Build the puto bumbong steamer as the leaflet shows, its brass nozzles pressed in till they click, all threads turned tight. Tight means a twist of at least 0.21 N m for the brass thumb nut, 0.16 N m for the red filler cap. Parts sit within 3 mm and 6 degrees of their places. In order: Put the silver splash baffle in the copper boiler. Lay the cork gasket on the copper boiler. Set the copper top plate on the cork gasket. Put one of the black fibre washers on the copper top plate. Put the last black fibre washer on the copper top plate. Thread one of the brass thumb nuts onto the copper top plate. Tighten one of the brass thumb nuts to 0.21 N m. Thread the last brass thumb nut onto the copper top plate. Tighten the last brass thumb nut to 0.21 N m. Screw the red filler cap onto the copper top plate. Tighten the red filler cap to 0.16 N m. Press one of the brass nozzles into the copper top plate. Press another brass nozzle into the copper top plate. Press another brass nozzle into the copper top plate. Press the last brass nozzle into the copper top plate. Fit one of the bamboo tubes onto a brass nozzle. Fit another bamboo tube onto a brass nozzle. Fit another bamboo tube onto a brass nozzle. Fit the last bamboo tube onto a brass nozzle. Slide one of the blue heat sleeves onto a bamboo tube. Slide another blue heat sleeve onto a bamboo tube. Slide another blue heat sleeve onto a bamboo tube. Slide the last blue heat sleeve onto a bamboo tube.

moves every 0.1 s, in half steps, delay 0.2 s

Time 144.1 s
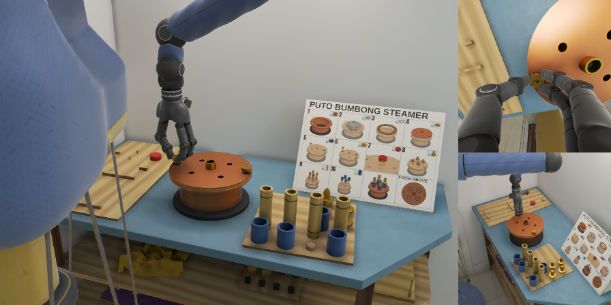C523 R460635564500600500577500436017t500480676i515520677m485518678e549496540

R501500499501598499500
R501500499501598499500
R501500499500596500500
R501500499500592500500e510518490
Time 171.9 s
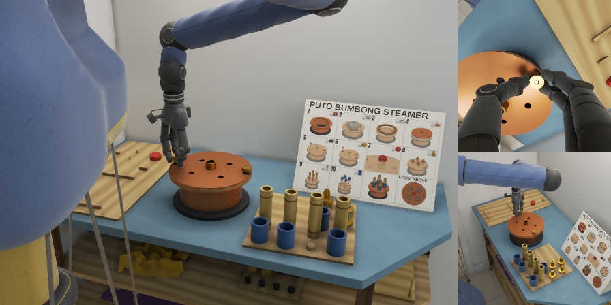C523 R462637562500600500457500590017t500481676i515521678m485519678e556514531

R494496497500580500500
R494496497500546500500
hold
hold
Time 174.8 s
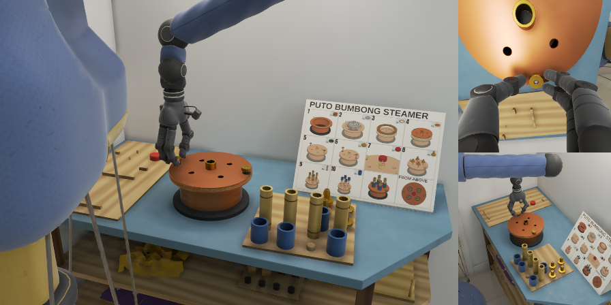C523 R462636564500600500460500409033t500472676i515527678m485527678e551498538

R496498499500406500500
R496504499500406500500
R497506497500428500500e490486507
R497502497500466500500
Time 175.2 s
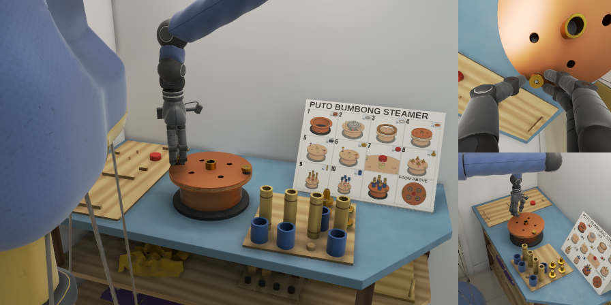C523 R461636564500600500522500402033t500472676i515527678m485527678e549494540

R496496499
hold
hold
R497498497t500504500i500495500m500495500
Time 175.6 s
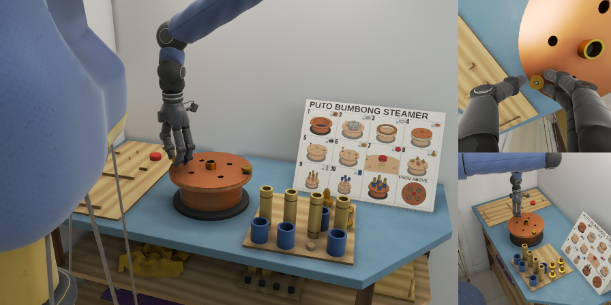C523 R461637564500600501560500420033t500472676i515527678m485527678e547491542

R496498496500502500500
R496498496500504500500t500504500i500495500m500495500
R497498497500504500500t500504500i500494500m500495500
R499498499500504500500t500504500i500494500m500495500
R499496499500506500500t500504501i500500499m500495500
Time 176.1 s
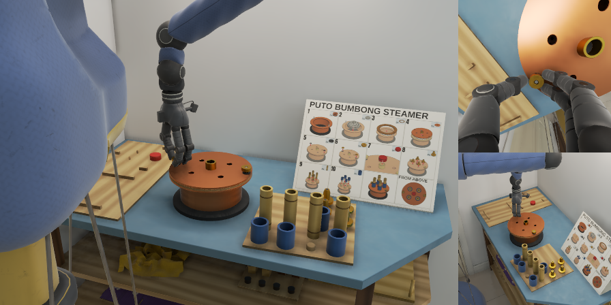C523 R461637564500600500559500419025t500476676i515523678m485523678e547492542

R499496499500508500500t500501500i500498499m500499500
R499498499500518500500t500505498i500494498m500496498
R499498499501548499500t500509496i500490497m500492497
R500498500501578499500e507520493
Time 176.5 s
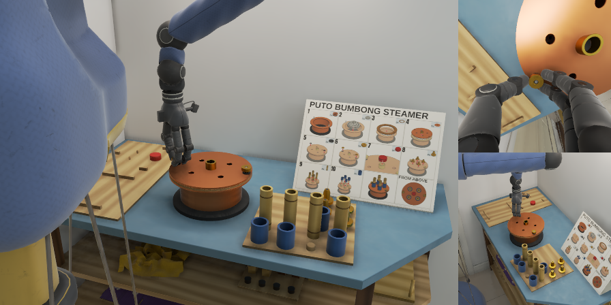C523 R461637564500600500555500417020t500478677i515521678m485520679e548492541

R500496500500592500500t500510496
R501496499500596500500t500511496i500490497m500492497
R501496499501596499500t500512495m500490496e515526487
R501496499501596499500e508518491
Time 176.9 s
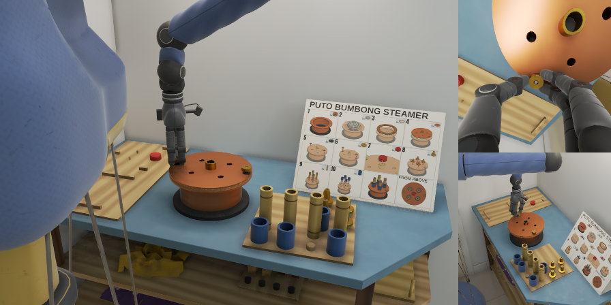C523 R461637564500600500507500400018t500479676i515520678m485519678e549496540

R500496497501594499500
R500496497501594499500i500490497
R501496496500594500500e512522487
R501496496500594500500
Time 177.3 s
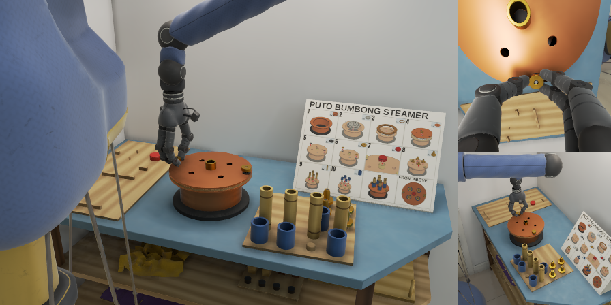C523 R462637564501600500439501421017t500480676i515519678m485519678e551500538

R500496494501594499500e510518490
R500496494501594499500
R500496494501594499500
R498496493501594499500e510518490
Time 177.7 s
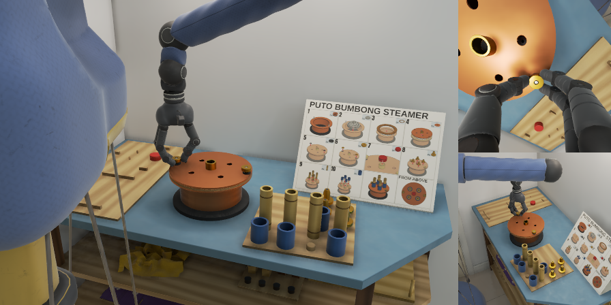C523 R462637563500600500404500472017t500480676i515519678m485519678e554505535

R498496493501596499500
R497496494500594500500
R497496494500594500500e505516491
R496496493500596497500
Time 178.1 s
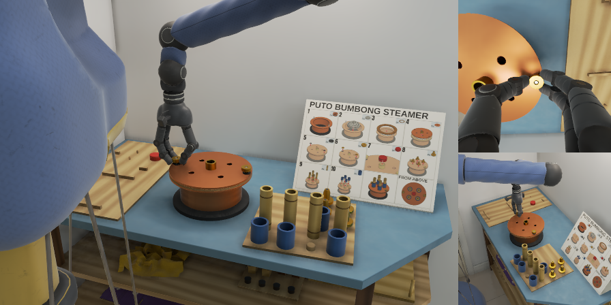C523 R462637563500600500410500543017t500480676i515519678m485519678e555509533

R496496493500594497500
R496496496500594500500e507516490
R497496494500580500500
R498496496501544499500
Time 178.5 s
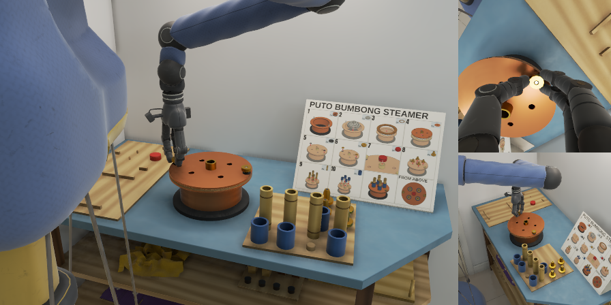C523 R461637562501600499469501595017t500480676i515519678m485520678e556514532

Rm500485495
hold
hold
R501496496500498500500t500507497i500495498m500490497
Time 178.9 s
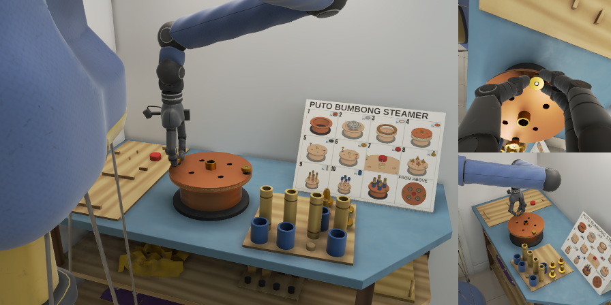C523 R461637562500600500505500600018t500480676i515518678m485522678e556515531

R501496496500496500500t500501500i500499500m500498500
R501496496499492499500t500499500i500501500m500501500
R501494496499482499500t500497500i500502500m500502500
R503494497500452500500t500496499i500503499m500503499
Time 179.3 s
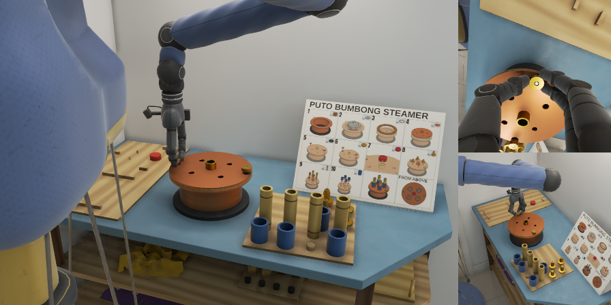C523 R461637562500600500503500600019t500479676i515519678m485524679e556515531

R504494498500422500500t500494500i500507499m500504499e504482501
R503494500500406500500i500507499
R500494500500404500500t500497501i500506499m500501500e497480506
R499494499500406500500t500498501i500502500
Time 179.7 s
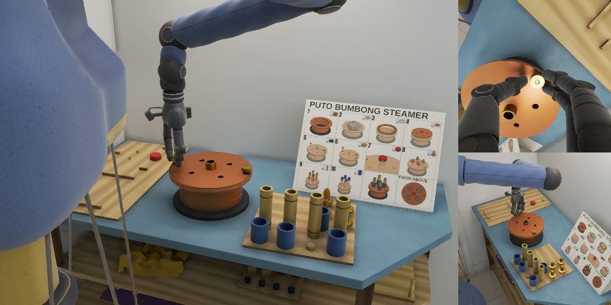C523 R462637562500600500461500592029t500474676i515525678m485527678e556513532

R500494500499406499500m500499500
R500496500499406499500i500499500e496482507
R499496501499406501500i500499500
R499496501499408501500e499480504
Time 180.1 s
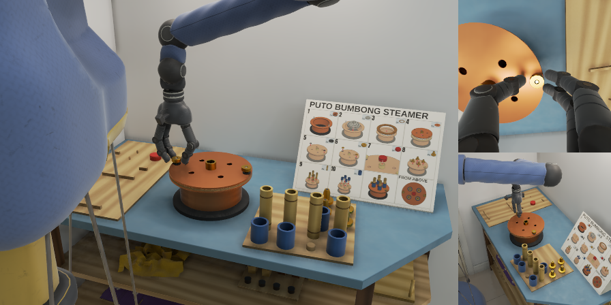C523 R462636562501600500409501542034t500472677i515528678m485528678e555509533

R500498500500408500500
R497498503500406500500e492480509
R496498502500406500500
R496496502500404500500
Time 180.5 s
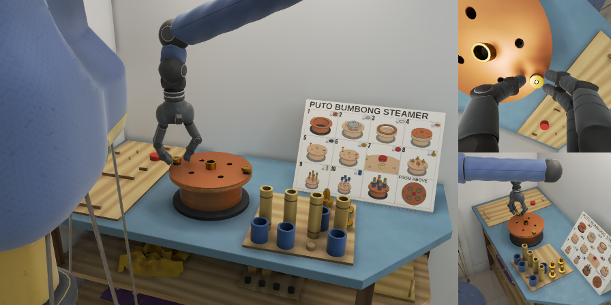C523 R462636563501600500404500473033t500472677i515528678m485527678e554505535

R497496500500406500500e494482506
R497496500500406500500
R496498499499406501500e494480506
R496500499499406501500
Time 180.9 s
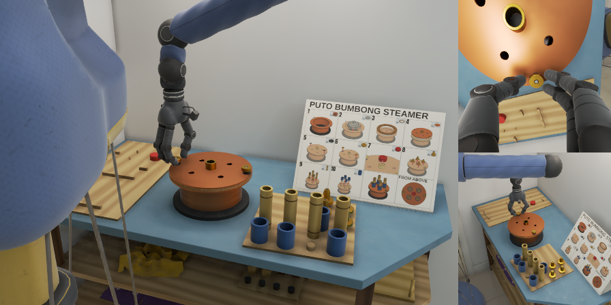C523 R462636564501600500446501416033t500472677i515527678m485527678e552500537

R494502500500406500500
R493504499500410500500e488484510
R496502499500438500500
hold
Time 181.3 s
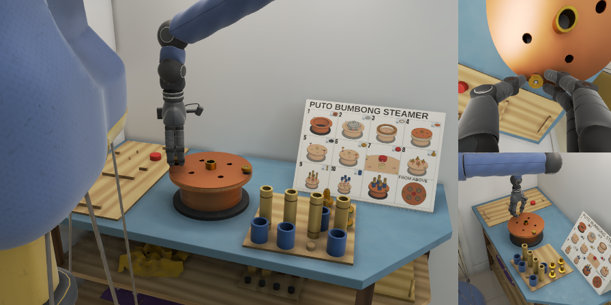C523 R461637564500600500516500401033t500472677i515527678m485527678e550496539

R500498497500496500500
hold
Rt500502500i500498500m500497500
R497498497t500505500i500496500m500495500
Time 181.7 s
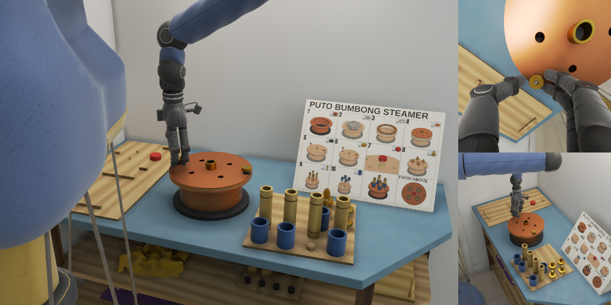C523 R461637564500600500534500406033t500472677i515527678m485527678e549494540

R496498499500502500500t500505500m500495500
R496498499500504500500t500505500i500496500m500495500
R499498499501504499500t500505500i500496500m500495500
R500498497501504499500t500505500i500496500m500495500
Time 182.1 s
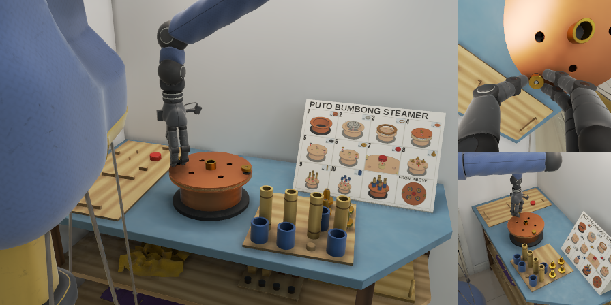C523 R461637564500600500533500406025t500476677i515524678m485523678e549494540

R499496499500504500500t500501500i500496500m500500499
R499498499500508500500t500500499i500496500m500501499
R499498499500514500500t500510496i500495498m500492497
R499496499500540500500t500520492i500488495m500484495
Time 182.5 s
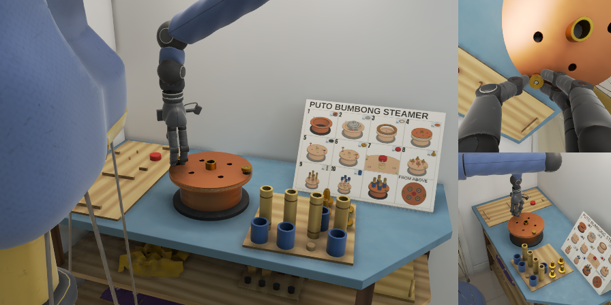C523 R461637564500600500530500405020t500478677i515521678m485522678e549494540

R500496497501572499500t500523490i500486494m500482494e510514493
R500496497501588499500t500525489i500484494m500480493
R501496496500590500500t500527487i500482493m500477492
R500496494500590500500t500530485i500480492m500475490e512524487
